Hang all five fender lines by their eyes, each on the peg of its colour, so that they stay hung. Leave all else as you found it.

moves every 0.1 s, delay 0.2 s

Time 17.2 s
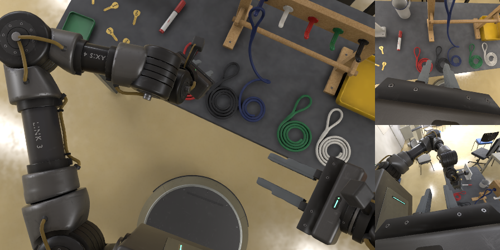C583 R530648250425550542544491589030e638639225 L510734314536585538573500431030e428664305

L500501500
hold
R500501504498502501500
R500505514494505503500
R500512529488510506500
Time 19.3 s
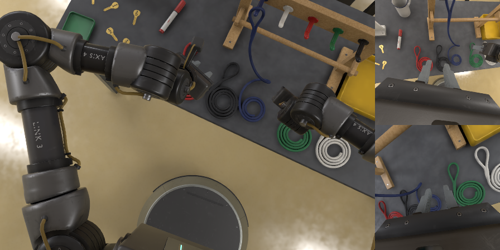C583 R579780302521591537575509435030e613696249 L509735313536586537573500431030e428664305

R508508496
hold
hold
hold
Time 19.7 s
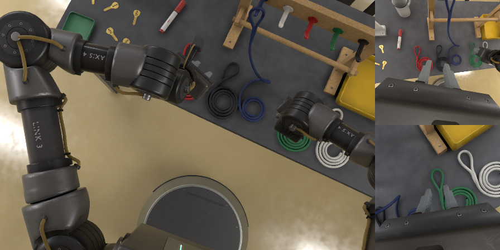C583 R587791298535587534569500428030e610701249 L509735313536586537573500431030e428664305

R500508500500500500494
R500516501
R500524501
R500525501500501500500
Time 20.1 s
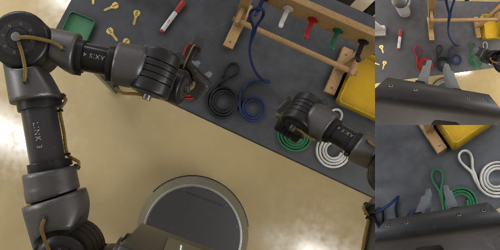C583 R587793298536587534569500428030e610702249 L509735313536586537573500431030e428664305

R500524500
R500519501
R499515500
R499511500
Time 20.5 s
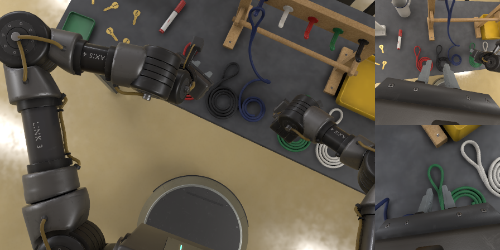C583 R587802298536587534569500427024e607708248 L509735313536586537573500431030e428664305

R500507499
hold
hold
hold
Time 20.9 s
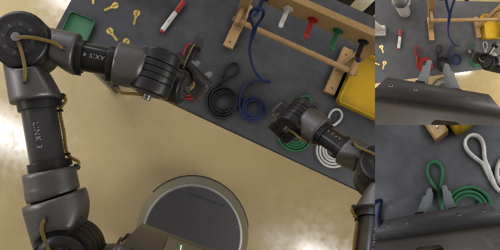C583 R587806298536587534569500427024e606711247 L509735313536586537573500431030e428664305

R500501500500500500476
hold
hold
hold
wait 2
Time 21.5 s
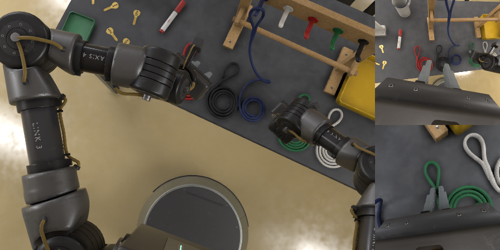C583 R587806298536587534569500427007e606711247 L509735313536586537573500431030e428664305

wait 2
R500492498
R499482496
R497468493
R495460490e504473509
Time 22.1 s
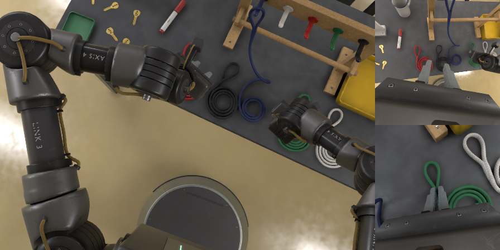C583 R587806298536587534569500427007e606710247 L509735313536586537573500431030e428664305

R494452489500499499500e499456516
R495450490500498499500e496445518
R496449493500495499500e496439515
R497448496501492499500e496431512
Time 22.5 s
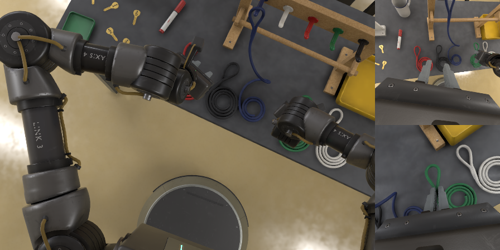C583 R585790294535587535570501428007e609699250 L510735313536586537573500431030e428664305

R499447498502488498500e499434506
R501446500502485498500e508444497
R501448503502484498500
R501450505503483498500
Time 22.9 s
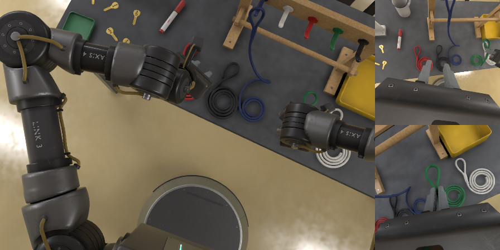C583 R584769292532585541577502437007e609673255 L509735314536586537573500431030e428664305

R501452506504482498500
R500452507504482499500
R501453508504482499500
R502453510504482498500
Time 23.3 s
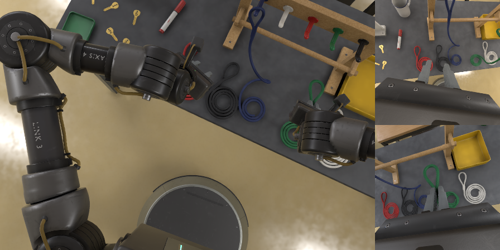C583 R584748294523582552590501457007e617657249 L509735313536586537573500431030e428664305

R506454515504482498500
R509457522503484499500
R513467529503488499500
R514478532502491500500
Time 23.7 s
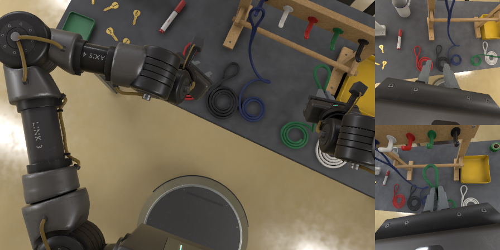C583 R585729298511579560598500481006e628646238 L509735313536586537573500431030e428664305

R512489526501495500500
R508496517
R503500508
hold
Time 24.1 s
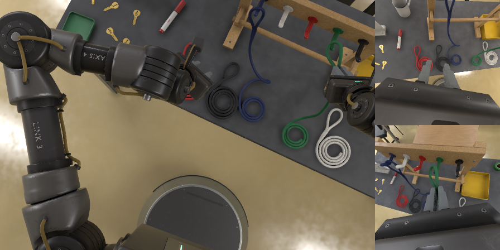C583 R590718310503577563600500495006e635646231 L510735313536586537573500431030e428664305

hold
hold
hold
hold
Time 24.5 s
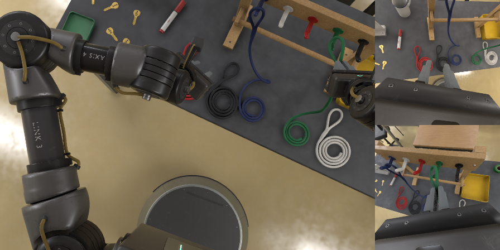C583 R591718312503577564600500495006e635646232 L509735313536586537573500431030e428664305

hold
R499501501500501507500
R499502503499503514500
R501505504499503517500
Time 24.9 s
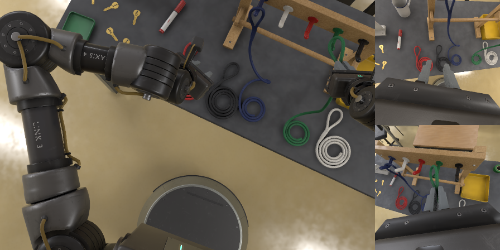C583 R591719312503577563600500495006e635646232 L509735313536586537573500431030e428664305

R501509504500503515500
R501514503500502509500
R500516503
R500516504
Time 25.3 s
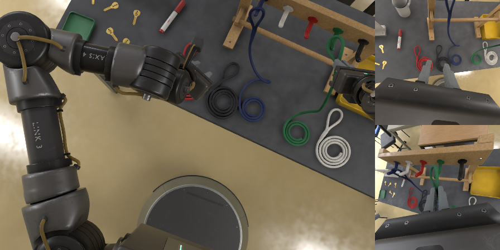C583 R591721313490577563598520491006e641653228 L509735313536586537573500431030e428664305

R501515506
R503514506
R504511505500500500524
R503507503
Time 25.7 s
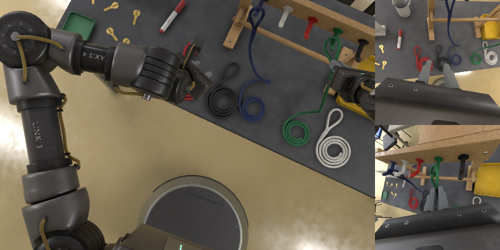C583 R591727315488577563597523490006e641658229 L509735313536586537573500431030e428664305

R501503501
hold
hold
hold
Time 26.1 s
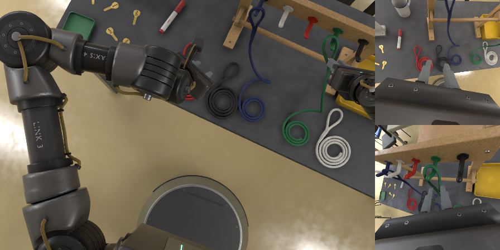C583 R592731317488577563597523490022e641661229 L510735313536586537573500431030e428664305

hold
hold
hold
hold
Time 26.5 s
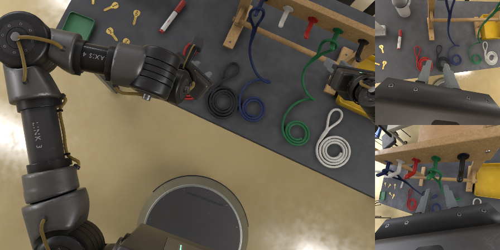C583 R592731317488577563597523490030e641661229 L509735313536586537573500431030e428664305

hold
hold
hold
hold
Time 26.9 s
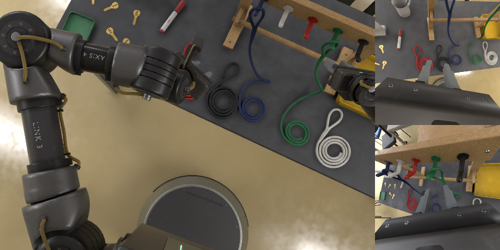C583 R592731317488577563597523490030e641661229 L509735313536586537573500431030e428664305

hold
hold
hold
hold
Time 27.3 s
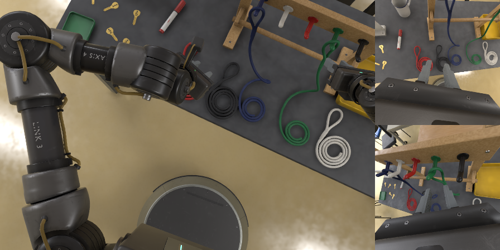C583 R592731317488577563597523490030e641661229 L509735313536586537573500431030e428664305

hold
hold
hold
hold
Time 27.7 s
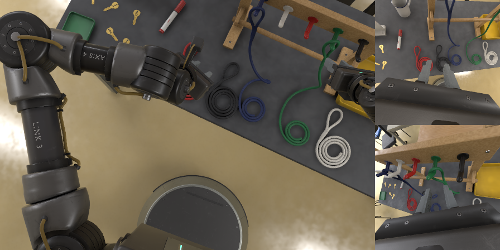C583 R592731317488577563597523490030e641661229 L509735313536586537573500431030e428664305

R501499490
R504499480e510496487
R508501468500501499500e514495481
R512506461498504499494
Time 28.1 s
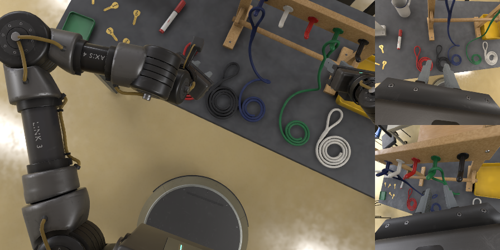C583 R592731316488577563597523490030e642661229 L509735314536586537573500431030e428664305

R515516457496508498500
R518525460494512496500
R519533466493514494500
R519536472492516494500
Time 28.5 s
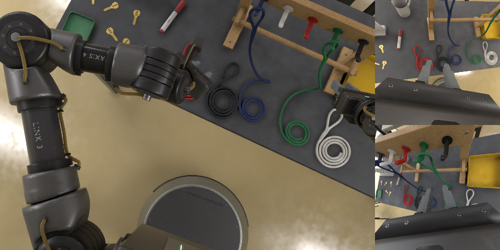C583 R597733301493579562596521484024e648660221 L509734313536586537573500431030e428664305

R519541475492516494500e489509517
R519545476492516494500
R518548480493514495500
R515550484494511496500
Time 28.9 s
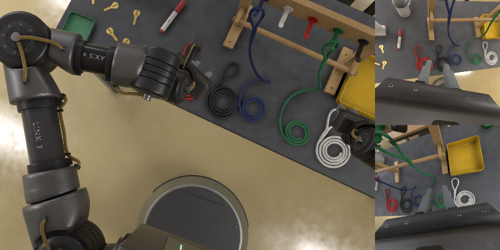C583 R605748288512584553592511462024e646663224 L509735314536586537573500431030e428664305

R513551491496508497500
R509550496497505497500e492533509
R507550501499503498500e491533506
R504549505e492533503
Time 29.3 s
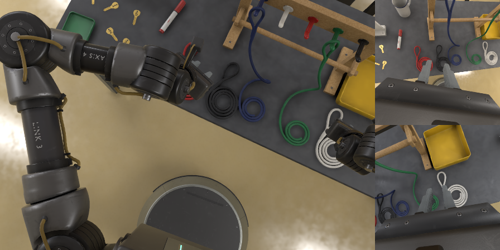C583 R611768282524587543585502447024e642675230 L509735313536586537573500431030e428664305

R503548506500501500500
R503543506
R502532504
R501520503
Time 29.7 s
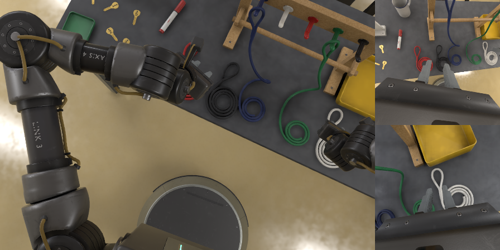C583 R614789283527587540583500444024e638688232 L509735313536586537573500431030e428664305

R500509501
R500502500
hold
hold
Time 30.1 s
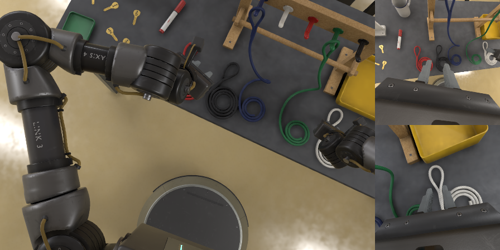C583 R614799284527587540583500444024e637695231 L510735313536586537573500431030e428664305

R500506501
R500512502
R499515501500501500500
R499513501
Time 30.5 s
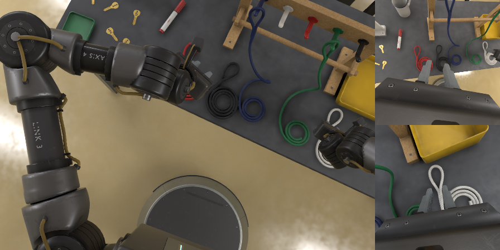C583 R614799284527587541583500444024e637696231 L509735313536586537573500431030e428664305

R499511500
R500509500
R500505500
hold
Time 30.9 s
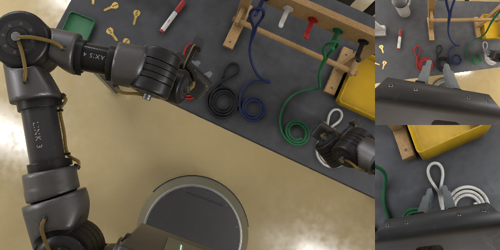C583 R614805285528587540582500443024e635700232 L509735313536586537573500431030e428664305

hold
R500501500500500500476
hold
hold
hold
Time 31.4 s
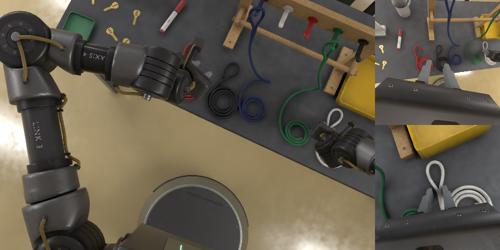C583 R614806285528587540582500443025e634701232 L509735313536586537573500431030e428664305

hold
hold
hold
hold
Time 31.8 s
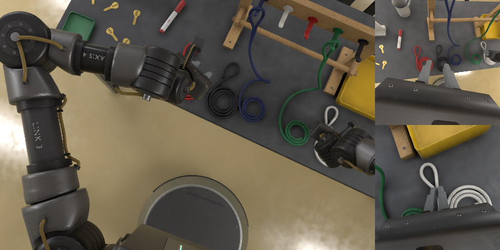C583 R614806285528587540582500443007e634701232 L509735313536586537573500431030e428664305

R499492499
R496482496
R493469494e505479503
R490460492
R488455493
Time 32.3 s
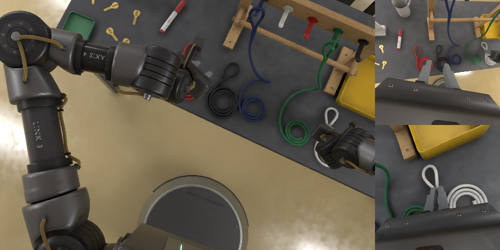C583 R613802284527587540582500443007e635699231 L510735314536586537573500431030e428664305

R487452494500499500500
R485452498500497500500
R482452503501494500500e496465510
R479453508502492499500
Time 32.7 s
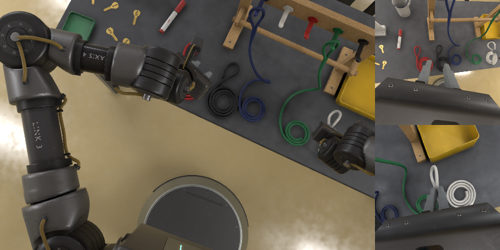C583 R608783281527587541583501445007e637688233 L509735313536586537573500431030e428664305

R476452513502490499500
R473453516503487499500
R472454519503486499500
R472455520504486499500
